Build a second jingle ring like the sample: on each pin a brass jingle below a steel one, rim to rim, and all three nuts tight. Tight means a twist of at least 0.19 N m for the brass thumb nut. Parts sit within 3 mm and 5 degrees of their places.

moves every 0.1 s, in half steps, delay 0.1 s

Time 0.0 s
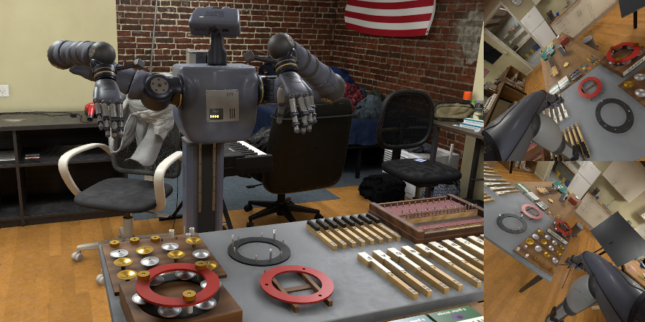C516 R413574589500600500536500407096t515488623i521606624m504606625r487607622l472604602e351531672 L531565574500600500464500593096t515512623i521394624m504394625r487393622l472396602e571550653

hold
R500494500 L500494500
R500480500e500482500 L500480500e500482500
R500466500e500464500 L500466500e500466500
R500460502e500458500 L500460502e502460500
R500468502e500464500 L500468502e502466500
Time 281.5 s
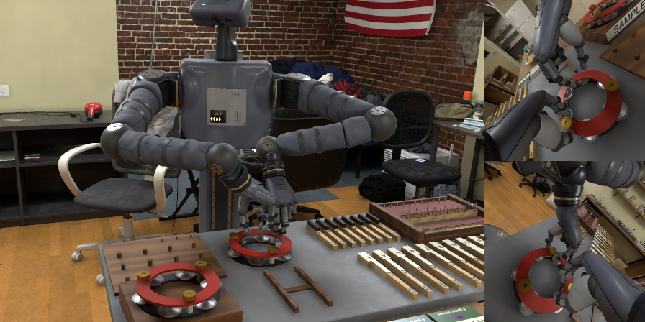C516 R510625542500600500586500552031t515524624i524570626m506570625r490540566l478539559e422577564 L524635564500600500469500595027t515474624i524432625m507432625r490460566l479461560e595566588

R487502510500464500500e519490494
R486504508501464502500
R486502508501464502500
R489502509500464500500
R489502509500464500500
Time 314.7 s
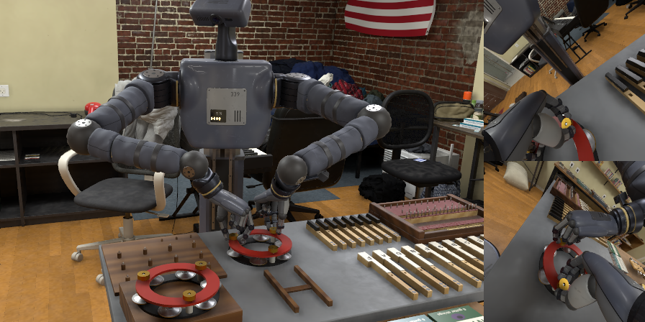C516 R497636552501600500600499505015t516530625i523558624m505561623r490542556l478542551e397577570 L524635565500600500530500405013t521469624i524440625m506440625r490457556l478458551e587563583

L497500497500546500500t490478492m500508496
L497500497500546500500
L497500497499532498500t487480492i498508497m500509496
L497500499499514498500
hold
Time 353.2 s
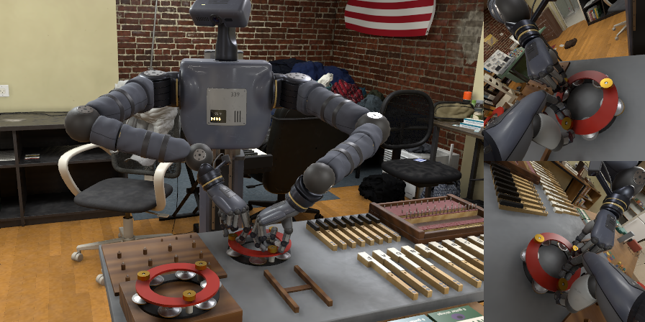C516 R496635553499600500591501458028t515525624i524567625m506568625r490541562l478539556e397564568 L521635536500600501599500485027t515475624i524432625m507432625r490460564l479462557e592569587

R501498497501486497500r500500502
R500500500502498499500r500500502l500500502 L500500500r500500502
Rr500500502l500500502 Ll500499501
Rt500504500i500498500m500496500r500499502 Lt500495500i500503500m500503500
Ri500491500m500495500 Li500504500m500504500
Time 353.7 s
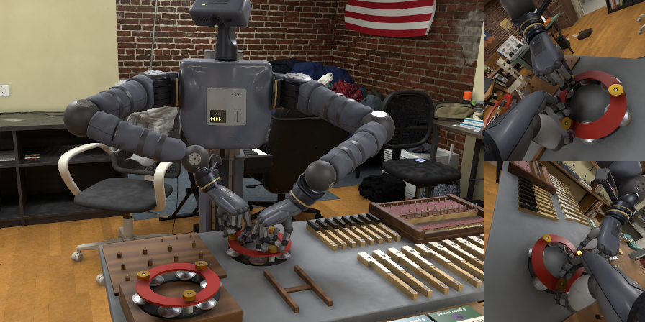C516 R497635553500600500593500464026t515526624i524568625m506568625r490541565l478539559e397563567 L521635535500600500600500491026t515474624i524433625m507433625r490460566l479461559e594569589

Rt500504500 Lt500495500i500504500m500504500
Rt500499500i500496500m500495500 Lt500500499i500504500m500504500
Rt501500500i500501500m500498500 Li500504500m500504500
Rt501513497i499495499m500495498r500500499l500500499 Lt500491498i499502499m500502499r500500499
Rt503526491i498488496m499491495r500500497l501500497 Lt502477493i499507497m499507496r500500497l500500498
R498500501t502522493i498490496m499492496 Lt504466487i498513495m499513494
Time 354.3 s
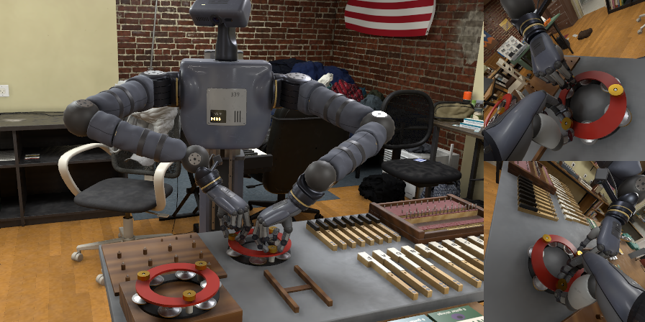C516 R497635553500600500593500464016t515530624i524561625m506562625r490540565l479539558e397563567 L521635536500600500600500491017t515470624i523438625m506437625r490460565l479461559e594569589

R500500500500504500500t502521492i498490496m500492496r500500497l501501497 L498500501t504466485i498515494m499515493r500500497l501500497
R500500500500520500500t503522492i498489496m500491496r500500497l501501498 L498504501r500500497
R500500500500536500500l500500498e501518502 L498510501l501499498
R499498498500544500500t504525491i498488496m499489495r500500497l500500498 L498516501r500500497l500499498
R501498497500546500500t504523492l500500498 L498522501t503468486l500500498
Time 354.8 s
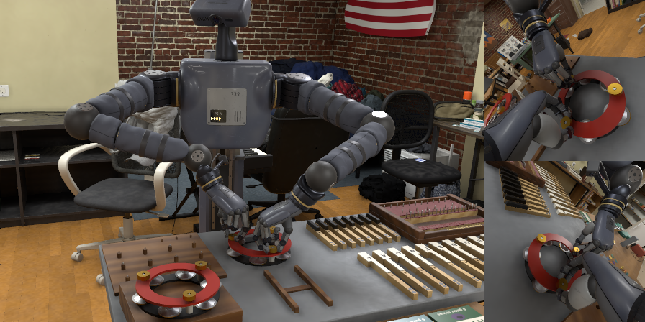C516 R496635553500600500583500444015t513531623i524560625m506562624r490540560l479540554e398567568 L521635536500600500600500491015t516468624i524438624m506438624r491460561l479460555e594569589

R501498497500546500500t505523492r500501497l500501498 L498522501t503469487i497514495r500500497l500500498
R501500497500546500500t506522492i497490496m500490495l500501498
R500500496500546500500t507524491i497488496m500488495 Lm499514494r499499498l500499498
R499498498500546500500t507527489i497487495m500487494r500501499l500501499 L498522501
R498500496500546500500t508531487i497485494m500485493l500501499e532518493
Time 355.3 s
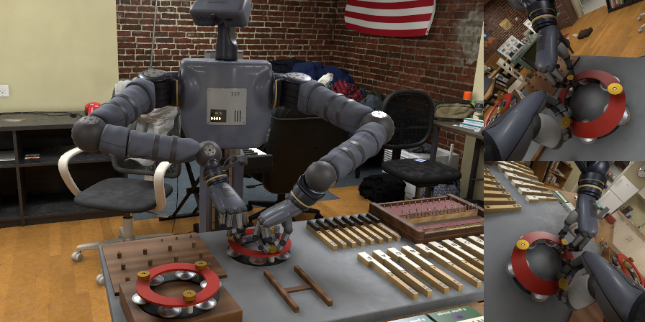C516 R497635553500600500552500414015t513532623i524560625m505563625r490541557l478541552e403575568 L521635536500600500600500491015t516468624i523438624m505438624r490460557l479459552e594569589

R498500496500546500500t508530487r500501499 Li498514495m500513494r500499499l500499499
R498500496501546502500t508531487i496483493m500483493r499501499
R498500496501548502500t508530488r499501499
R498500496501548502500 Lr500498499
R497500499501546502500t511528489i498484494m500484493r500501500e542516496
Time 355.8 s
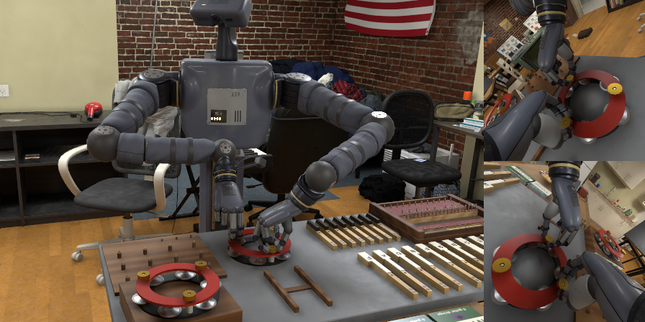C516 R497635553500600500510500401015t510531623i523560625m505562625r490542556l478542551e413581566 L521635536500600500600500491015t516468624i524438624m505438624r490458556l478458551e594569589

R497500499500546500500t512527490i498485495m500486494
R497500499500546500500t512525491i498487495m500486494
R497502499501546502500t508522492i498489496m500486494
R496502500501548502500t505520493i498490496m500487494e544504497
R496502500503548501500t505519494i498491497m499486494e543482488
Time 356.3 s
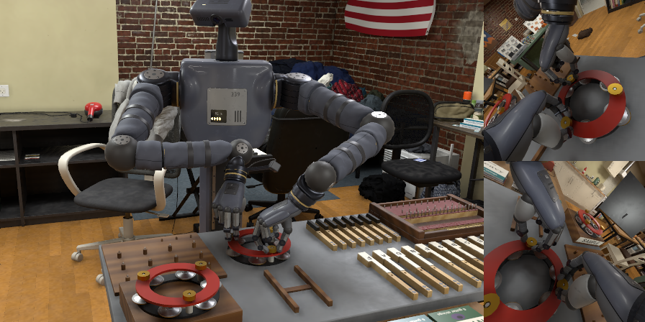C516 R497635553501600499467500405014t515532624i524558625m507564626r490543556l478542551e425585566 L521635536500600500600500491015t516468624i524438624m505438624r490457556l478458551e594569588

R496502500503544501500t505518494i498492497e538476488
R496500500501526502500
R496502500501510502500
Rt507520493m499485493
hold
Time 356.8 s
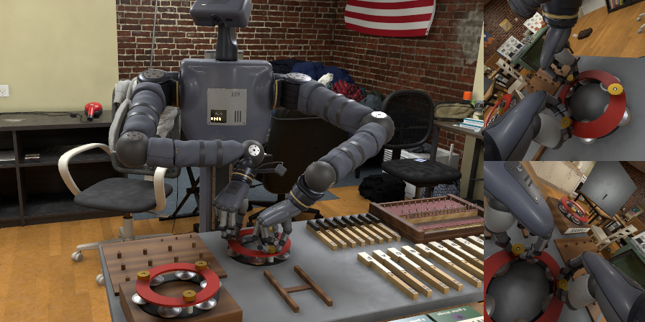C516 R497635553500600499448499414015t514531624i524558625m507565626r490543556l478542551e430583565 L521635536500600500600500491015t516468624i524438625m505438624r490457556l478458551e594569588

R497502499503498501500t506516495i498494498m499488495
R497502499503494501500t502505499i499498499m499496499e496486495
R497502499503490501500t500499500i500501500m500501500e492478492
R497502499502488499500t500498500i500502500m500502500e490476491
R497502499502486499500t500497500i500503500m500503500
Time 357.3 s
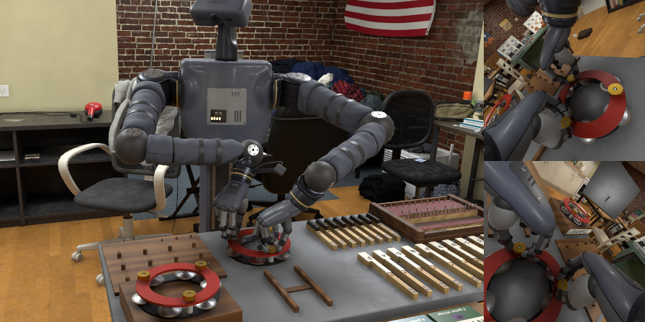C516 R497635553500600500453500412018t513530624i525560625m506566626r490543556l478542551e430580564 L521635536500600500600500491015t516468624i524438625m505438624r490457556l478458551e594569588

Rt500496500i500503500m500504500 L500512500
Rt501495500i500508500m500504499r500499502l500498504 L500502500e503494501
Rt501497500i499509500m500502499r500498506l500499503 Le503492501
Ri499506500m500500499r500499504l501498506 L500502500
Ri499501500m500499500l501500503
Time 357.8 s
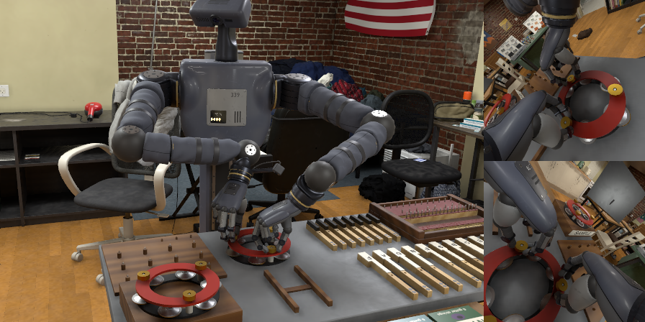C516 R496635553500600500457500410030t514525624i524570625m506570625r490541561l478540555e428578563 L521635536500600500600500491015t516468624i524438625m505437624r490457556l478458551e594568588

Rt501500500r500500502l500500503
Rt501501500i500498500m500498500r500499505l500499503 Lt500481493i498509497m500510496
R498502501500498500500t501505500i500499500r500499504 L499500498500498500500t499493498i499503499m500503499
Rt500499500i500501500m500499500r500499503 L497500499500496500500t499501500i500499500m500499500
R499500503500496500500t500499500i500500501r500500501e499490498 L497500499500494500500t499502500i500498500m500498500
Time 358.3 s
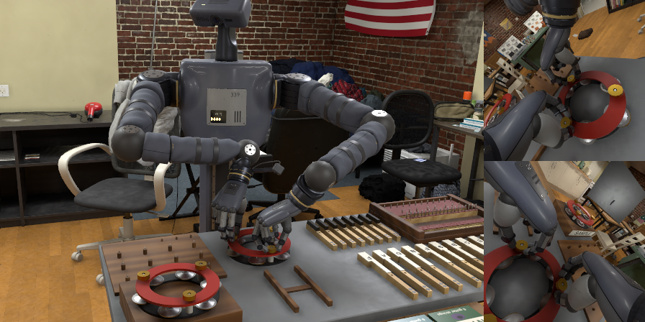C516 R496635553500600500458500409026t515527624i524569625m506568625r490540565l478539559e428578563 L521635536500600500600500493017t518469624i524437625m505437625r490457556l478458551e594568589

R499500503500494500500 L497498499500492500500t500502500i500497500m500497500
Ri500499500 L498498501500492500500t500502500i500496500m500496500
R500500500500498500500 L498500501500494500500i500498500m500498500
Lt499501499
Li500501500m500501500
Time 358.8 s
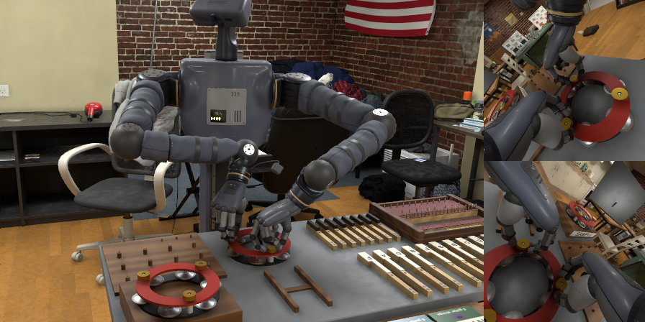C516 R496635553500600500461500408028t515525624i524568625m506568625r490540566l478539559e427577563 L520635536500600500600500498024t518472624i524434625m505433625r490457556l478458551e595568589

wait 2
Rt500503500i500496500m500496500 Lt498499501i500502501m501502501r500503510l501503509
Rt500504500i500495500m500495500 Lt498493501m501503501
Rt500504500i500495500m500495500 Lt498498501i500504501m501504501
Rt500504500i500495500m500495500 Lt499503500i500505500m501505500
Rt500504500i500499500m500500499 Lt500493498i500503499m500503499
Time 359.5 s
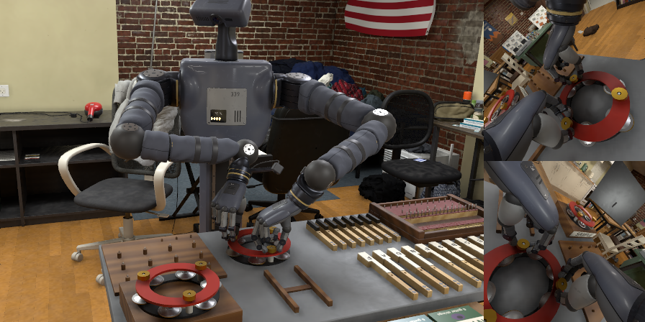C516 R496635553500600500461500408020t515529624i524564626m506564626r490540566l478539559e427577563 L521635536500600500600500498019t516471625i524437626m506436626r490460566l479461560e595567589

Rt500499500i500498499m500498499 Lt501479494i499508497m500508496r500499498l500500498
Rt501512496i499493497m500493497r500500499l501501499 Lt502473491i498509496m499509495r500500497l501500497
Rt502524491i498487496m499487495r500500497l501501497 Lm499510495r500500497
L498498501500504500500t501476491i498511496m499512495r500500497l501500497
R498506501m499488495r500500497l501500497 L498498501500518500500t502473489i498513495m500513494r500500497
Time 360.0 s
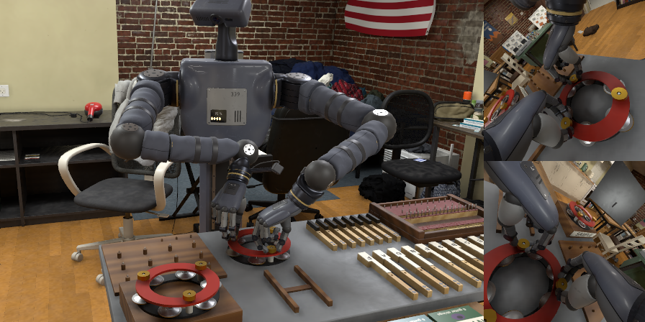C516 R496635553500600500461500408016t515531624i524562625m506563625r490540565l479539558e427577563 L521635536500600500600500498015t516469624i523439625m506438625r490460563l479461557e595568589

R498512501m500488495r500500497 L498498501500536500500t501477491i498511496m500512495r500500497l500500497
R498516501t503523491i498488496l500500498 L498498501500544500500r500500497
R498520501t503526489i497487495m500487494r500500497l500500498 L497500499500544500500t500478492m500511495l500500498
R498522501t504528489i497486495m500486494l500500498 L497498499500544500500t500475491i499512496m500512495r500499498l500499498
Rt504530487i497485494m500485493r500501497l500501498 L498498501500546500500t500472489i499514495m500513494
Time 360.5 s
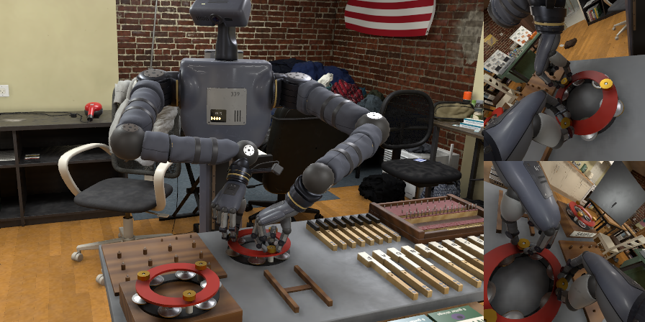C516 R496635553501600499461499408015t514532623i524560625m506562624r490540560l479539554e427577563 L521635536500600500593500464015t518469624i523439625m506438625r491460559l479461553e587570584

Rt504531487m500484493l500501498 L498500501500546500500t500470487m500514494r499499498e461496475
Rt504530487r500501498 L497500499502546499500t499471488i498512496r499499499l500499499
Rm499485494r500501498l500501499 L497498499502546499500t498472489i498509497m500513494
Rt504529488l500501499 L497498499500546500500t497474490m500512495r500499499l500499499
Rt504528489i498486495m499486494r499501499l500501499 L497500499500546500500t496475490i498508497m500511495r500498499l500499499
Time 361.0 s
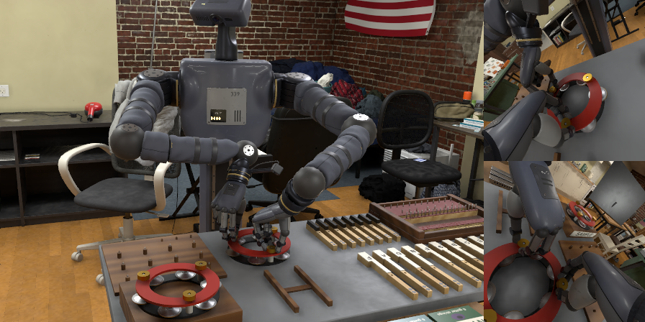C516 R496635553501600499461500408014t515532623i524560625m506562624r490541557l478541552e427577563 L521635536500600500573500432013t520469624i524442625m506439625r490459557l479460552e578570579

L498500501502546499500t494477491i498507497m500510495
Rt504527489i497487495r500501500 L498500501502546499500t493479492i498506498m500509496e458490483
Rt504526490 L497500499500546500500t492480492i498505498m500508496
Ri497488496m500487495 L497500499500546500500t492480493
Rt504526490 L498500501499546498500
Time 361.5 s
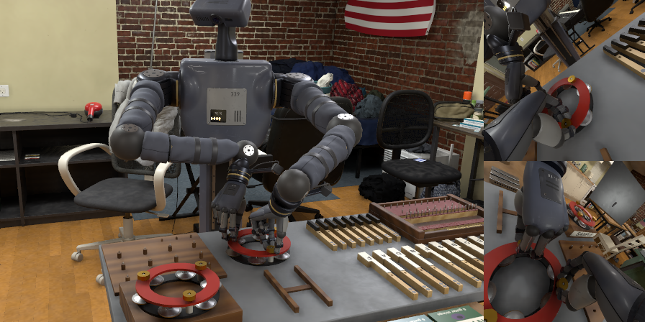C516 R496635553501600499461500408014t514532623i523560625m505562625r490543556l478542551e427577563 L521635536499600500535500406014t521469624i523441625m506439625r490457556l478459551e566569574

L498500501501546497500t491477491i499507498m500509496
L497500499502546499500t491475490i499508497m500510495
L493500499500546500500t491475489i500505498m500511495
L491500499500544500500t490476490e473488492
L489500500500528500500t490476490m500512495
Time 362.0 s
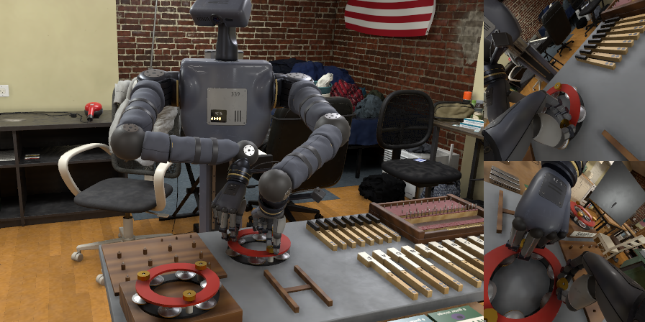C516 R496635553500600499461500408014t514532623i524560625m505562625r490543556l478542551e427577563 L522635536500600500495500400010t521467624i523444623m506439624r490457556l478459551e558567572

L490498502t489475489
hold
Lt488476490i499503499
Lt495483494i499502499m500509496
L492500501500496500500t497494498i500501500m500503499
L492500501500490500500t500501500i500499500m500499500
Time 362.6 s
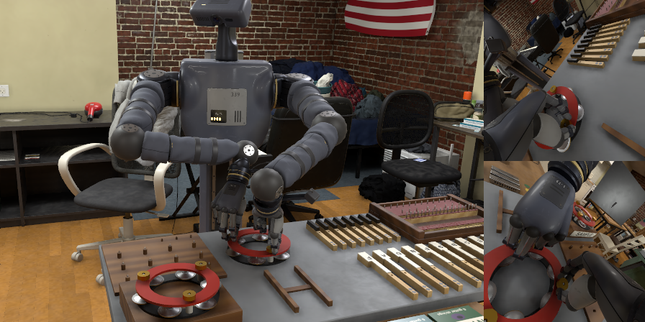C516 R496635553501600499461500408014t514532623i524560625m505562625r490543556l478542551e427577563 L521635536500600500487500401012t521468624i524443624m506439625r490457556l478459551e557567572

L494500500501488502500t499502500i500498500m500498500
R498520501 L496500500501488502500t499502500i500497500m500496500
R498512501 L497502499t498502500i500497500m500495500
R498502501 Lt495504499i500493500m500495500r500502504l500500503
R498500501 Lt493504500i500493501m500496500r500501503l500501503
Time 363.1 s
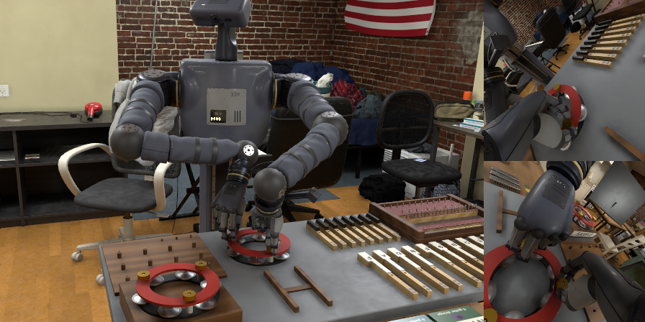C516 R496635553500600500461500408014t514532623i524561625m505562625r490543556l478542551e427577563 L520635536500600500496500400021t521473624i524439624m506434625r490457556l478459551e558568572

Rt503524491 Lt494503500i500494501r500502507l501502506
Rt503523491 Lt497501500r500500504l500501504
Rt503523492m500488495 Lr500500504
Rt502517494i498491497m500491496 Lt500504500i499495500m500496500r500500502l500500502
Rt501506498i499497499m500497499 Lt500512500i499487500m500487500r500500502
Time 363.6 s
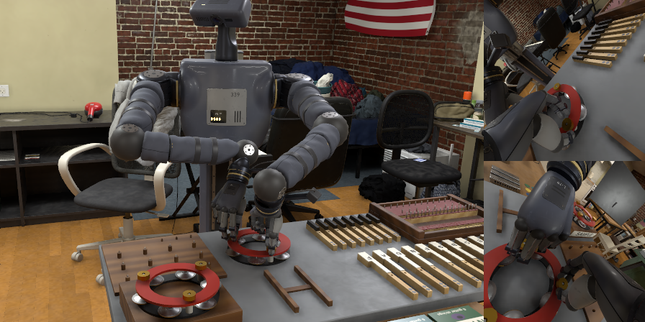C516 R496635553500600500461500408014t515532623i524561625m505562625r490543556l478542551e427577563 L521635536500600500496500400029t515476624i524432625m506431625r490459563l478460557e558567572

Rt500499500i500501500m500501500
Rt500498500i500502500m500502500 Li500492500r500501501l501500501
Rt500497500i500503500m500503500 Lr500501501
Rt500496500i500504500m500504500
Rt500488501i500514500m500512500r500500503l500498504 Lr500500501
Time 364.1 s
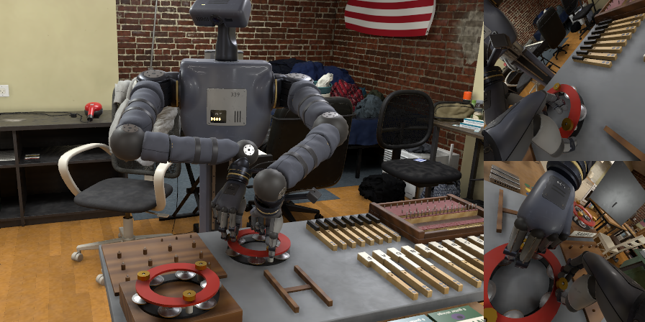C516 R496635553500600500461500408020t514529623i524563625m505565625r490543556l478542551e427577563 L521635536500600500496500400054t515487624i523419625m506418625r490460565l479460559e558567572

Rt500484501i501522500m501516500r500499504l500499503
Ri500522499r500498507l501498506
Ri499517498
Rt501495500i499502500r499501503l500500503
Ri500494501r500500502l500500502
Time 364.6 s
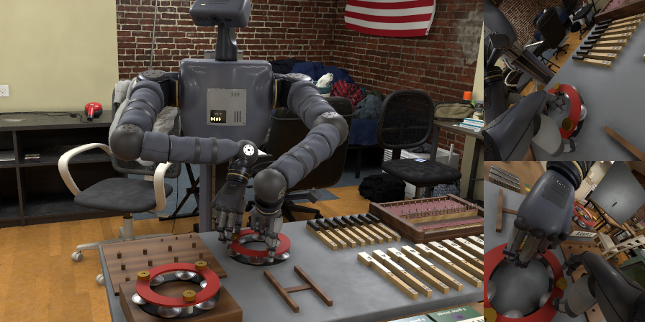C516 R496635553500600500461500408057t514513624i524590624m506582625r490541563l479539557e427577563 L521635536500600500496500400055t515488624i523418625m506418625r490460566l479460559e558567572

R500500500r500500502l500500502 L500498500
R500492500 L500490500
R500480500i500498500r500499501 L501480502
R497462499500496500500t500501500e498462490 L506464504500496500500
R491452499500492500500e492438486 L514454507500492500500
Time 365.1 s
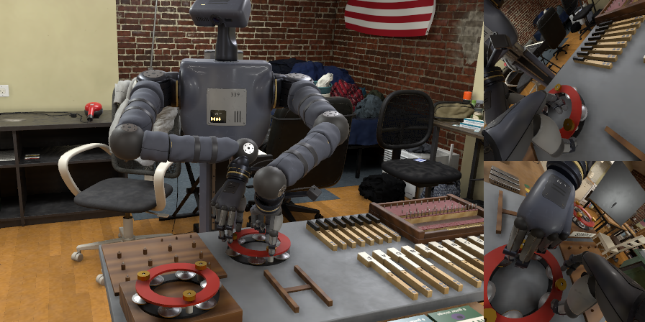C516 R496632553500600500461500408057t515510624i524582625m506582625r490540566l478539559e427574562 L521632536500600500496500400055t515488624i523418625m506418625r490460566l479460559e561565572

R481450497500486500500e475420487 L529450516500484500500
R472452495500478500500e458426494 L543454525500476500500
R462454492500470500500e436442503 L554458530500468500500
R458458492500466500500 L559460532502466499500
R455460491500464500500 L560460533503466501500
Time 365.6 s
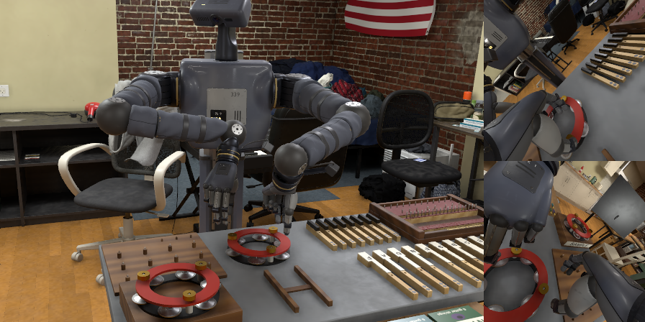C516 R490620552500600500477500403056t515511624i524582625m506582625r490540566l478539559e418559561 L530620541500600499514499401055t515488624i523418625m506418625r490460566l479460559e576560576

R455462491500464500500 L560460535501464502500e582478546
R455460491500464500500 L562462535500464500500
R457460490501466502500e415484536 L562462535502466499500
R459462491500468500500 L559462532502468499500
R462466492500470500500 L551466528500470500500
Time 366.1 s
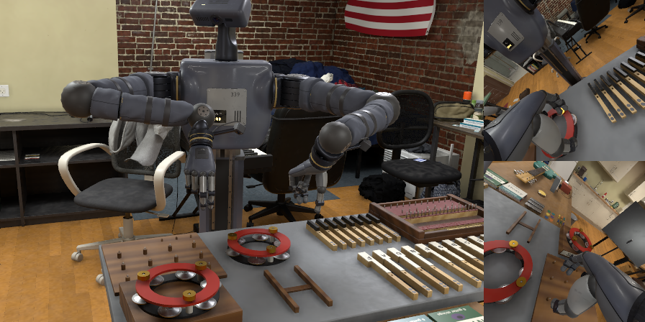C516 R478609549500600500511500401056t515511624i524582625m506582625r490540566l478539559e395551568 L547609550500600500546499411055t515488624i523418625m506418625r490460566l479460559e598555590

R471474493500476500500 L537476521500478500500
R481484497500484500500 L525484513501486502500
R490494498 L513494505503492501500
R497498497
hold
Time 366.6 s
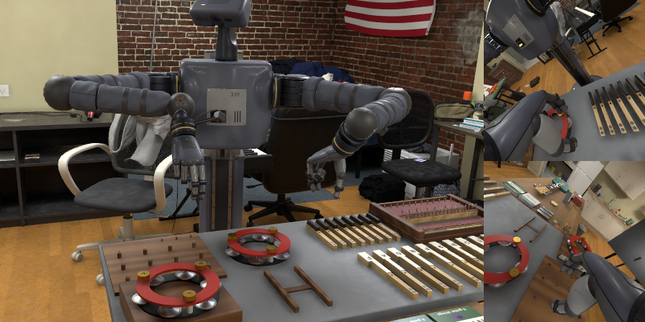C516 R471603548500600499529499404056t515511624i524582625m506582625r490540566l478539559e383548576 L556603555500600500561500421055t515488624i523418625m506418625r490460566l479460559e607553600

hold
hold
hold
hold
hold
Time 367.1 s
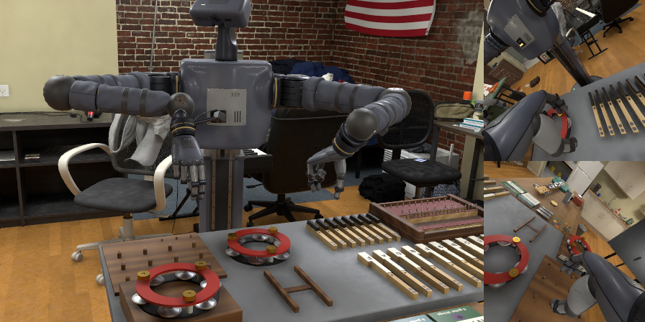C516 R471603548500600500529500404056t515511624i524582625m506582625r490540566l478539559e383548576 L556604555500600500561500421055t515488624i523418625m506418625r490460566l479460559e607553600

hold
hold
hold
hold
hold
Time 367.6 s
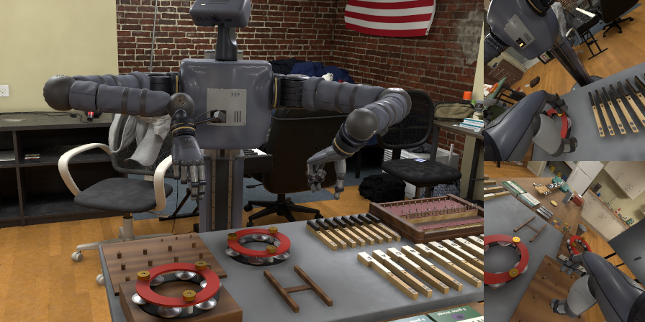C516 R471603548500600500529500404056t515511624i524582625m506582625r490540566l478539559e383548576 L556604555500600500561500421055t515488624i523418625m506418625r490460566l479460559e607553599

done
